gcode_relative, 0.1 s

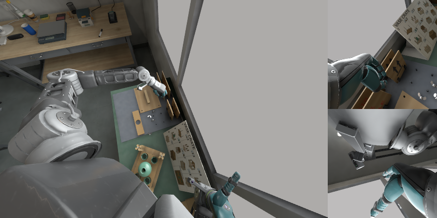R 255 -161 636, 67 20 72, -68 -23 70, 96, tips 15 -12 123, 21 106 124, 4 106 125, -13 107 122. L 454 334 225, 0 0 -100, -53 85 0, 12, tips 16 -35 123, 23 -62 124, 6 -62 124, -10 -40 65. Base. Head 45 69. Camera 200 40 943, 26 26 -93, 71 -71 0

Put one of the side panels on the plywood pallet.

T2 G91 G1 X17.5 Y18.0 Z-0.8 A0.1 B-0.1 C4.7 S21.9
